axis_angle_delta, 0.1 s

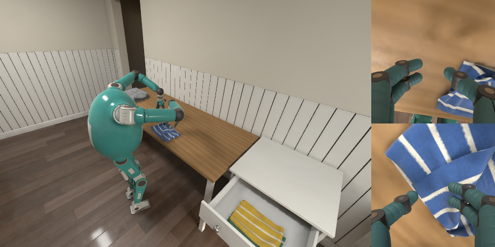R 432 4 866, -2 -1 -100, -94 34 1, 43, tips 0 -31 146, 12 30 147, -12 29 147. L 423 247 895, 0 -1 -100, 42 -91 1, 31, tips 0 24 146, 12 -23 147, -12 -23 147. Base. Camera -115 -1119 1666, 45 72 -52, 86 -50 5

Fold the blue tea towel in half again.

right position: -0.4 -0.2 -1.3; rotation: 0.06 0.10 0.99 6.0; gripper: 4.6; thumb: 0.0 -0.2 0.0; index: 0.0 0.1 0.0; middle: 0.0 0.1 0.0
left position: 0.0 0.0 0.0; gripper: 3.0; thumb: 0.0 0.0 0.0; index: 0.0 0.0 0.0; middle: 0.0 0.0 0.0
base: 0.0 0.0 0.0
